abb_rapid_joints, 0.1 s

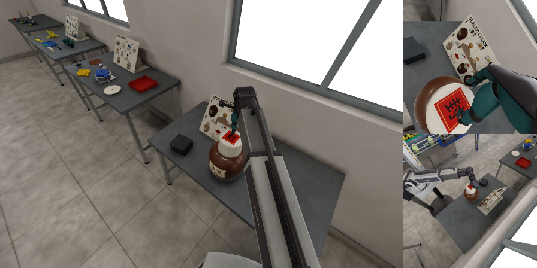R joints -26 99 154 -5 -83 17, 644 298 351, -34 -6 -94, 93 14 -34, 65, tips 15 6 122, 23 87 123, 6 86 123, -8 31 78, -18 32 70. Torso joints 698. Base. Head 24 47. Camera 27 205 958, 62 28 -73, 41 -91 0
MoveAbsJ [-26.3,99.0,153.7,-5.3,-82.8,17.4], vmax, fine, tool0;
g_MoveTo 65.2;
Set_thumb [14.6,6.3,122.1];
Set_index [23.4,86.6,123.2];
Set_middle [6.1,86.4,122.9];
Set_ring [-8.3,31.5,78.3];
Set_little [-18.1,32.2,70.2];
Set_torso [698.1];
Set_base [0.0,0.0,0.0];
Set_head [24.0,47.1];

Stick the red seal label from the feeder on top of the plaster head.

MoveAbsJ [-26.1,101.3,156.3,-5.2,-85.2,17.0], vmax, fine, tool0;
g_MoveTo 68.0;
Set_thumb [14.6,4.8,122.0];
Set_index [23.3,89.2,122.4];
Set_middle [6.1,88.3,122.9];
Set_ring [-8.3,31.4,78.1];
Set_little [-17.9,32.8,70.6];
Set_base [0.0,-0.1,0.0];
Set_head [23.9,47.0];
